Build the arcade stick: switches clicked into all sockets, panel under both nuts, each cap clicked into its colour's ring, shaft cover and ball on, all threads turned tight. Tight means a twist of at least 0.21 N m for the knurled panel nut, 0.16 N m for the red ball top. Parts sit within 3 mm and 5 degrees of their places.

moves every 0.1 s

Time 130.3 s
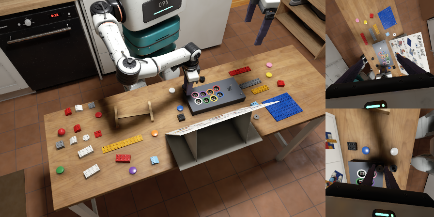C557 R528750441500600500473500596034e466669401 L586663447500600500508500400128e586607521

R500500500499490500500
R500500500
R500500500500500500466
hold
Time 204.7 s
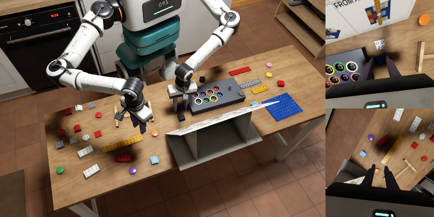C557 R473728374500600500428500570034e404672401 L519761422500600500403500478043e569673473

hold
hold
L499500500500500500460
L499500500500500500460
L500500500500500500460
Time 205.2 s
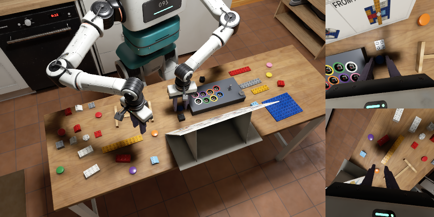C557 R473728374500600500428500570034e404672401 L519761422500600500403500478043e569673473

hold
L500500500500500500463
hold
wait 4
L500486500
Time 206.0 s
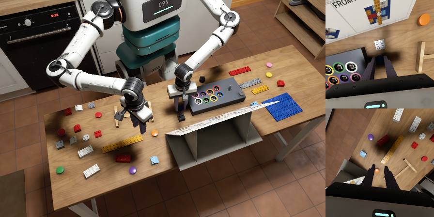C557 R473728374500600500428500569034e404672401 L519761422500600500403500478031e569673473

L501471501
L507465502
L515467504
L529474509
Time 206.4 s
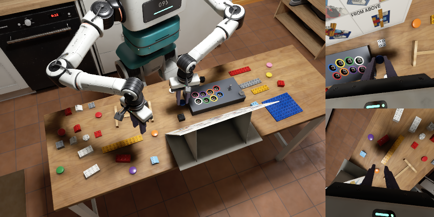C557 R473728374500600500428500569034e404672401 L522748422500600499403500478031e574665475

L542483513
L551491515
L554495516
L555496516
